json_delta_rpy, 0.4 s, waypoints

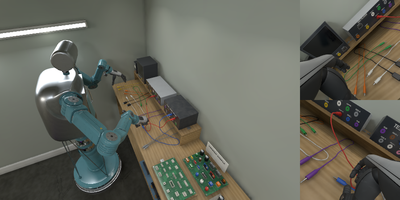R 449 -227 859, -1 21 -98, 100 3 -1, 11, tips 18 28 107, 18 66 108, 7 43 74. L 415 240 986, 0 0 -100, -100 0 0, 96, tips 15 12 123, 21 -106 124, 4 -106 125. Base. Camera 219 -1002 1743, 29 73 -62, 92 -40 -4

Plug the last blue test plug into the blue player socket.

{"right": {"position": {"x": -6.3, "y": 0.3, "z": -11.5}, "rotation": {"roll": -0.1, "pitch": -0.5, "yaw": 4.0}, "thumb": {"thumb_x": -0.7, "thumb_y": 0.0, "thumb_z": 0.4}, "index": {"index_x": 0.0, "index_y": -0.1, "index_z": 0.0}, "middle": {"middle_x": 0.0, "middle_y": 0.1, "middle_z": 0.2}}, "left": {"position": {"x": 0.2, "y": 0.0, "z": 0.0}}, "base": {"forward": 0.2, "left": 0.0, "turn_left": 0.0}}
